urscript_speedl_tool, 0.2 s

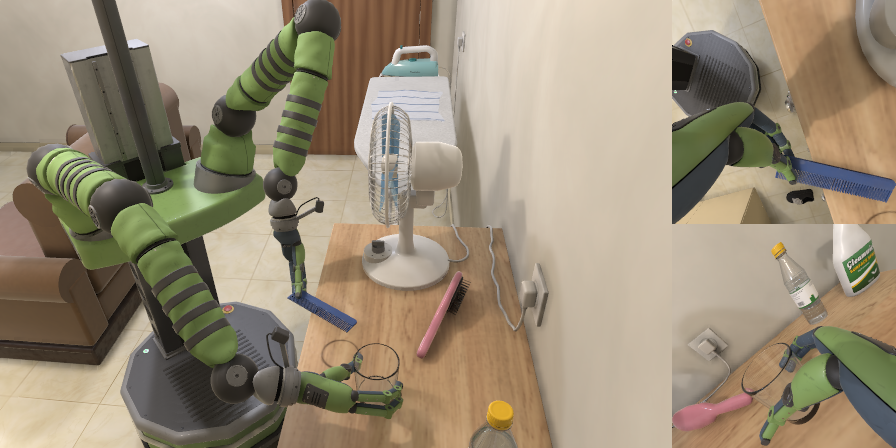R 29 732 598, 68 41 61, 67 0 -75, 84, tips 15 -9 144, 23 89 144, 6 90 144. L -129 769 866, 8 54 -84, 5 -84 -54, 7, tips 15 -29 147, 23 -52 144, 6 -51 144. Camera 1676, -3 56 83, 100 6 0

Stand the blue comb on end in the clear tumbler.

speedl(in_tool([0.000, 0.000, 0.000, 0.00, 0.00, 0.00]), a=5) # right
rq_move(106) # right
set_thumb([0.000, 0.000, 0.000]) # right
set_index([0.000, 0.000, 0.000]) # right
set_middle([0.000, 0.000, 0.000]) # right
speedl(in_tool([0.000, 0.000, 0.000, 0.00, 0.00, 0.00]), a=5) # left
rq_move(244) # left
set_thumb([-0.002, 0.016, 0.000]) # left
set_index([0.000, 0.018, 0.000]) # left
set_middle([0.000, -0.007, -0.001]) # left
